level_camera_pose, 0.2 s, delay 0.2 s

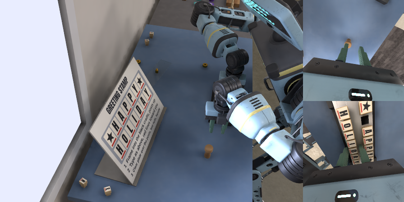R 372 996 1075, 0 100 0, -98 0 22, 32. L 265 903 789, 0 100 1, 99 0 -11, 32. Base. Camera 1033, 2 69 72, 100 -2 0
R593749519500600500402500522032 L566726447500600501599500489032 B500500500

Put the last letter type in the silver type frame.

R591741521500600499404500528035
